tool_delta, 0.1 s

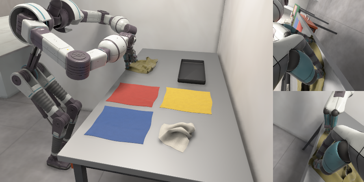R -59 556 1531, -1 100 -2, 27 2 96, 0, tips 23 48 152, 26 68 153, 9 56 79. L -10 555 1680, 46 87 -19, 37 1 93, 0, tips 22 -46 152, 25 -65 152, 9 -56 79. Base. Camera 1435, 0 44 90, 100 0 0

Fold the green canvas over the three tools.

R499500502500501500500t501517494i502485494m500500500 L500500503500502499500t502481493i502513494m500500500 B500500500
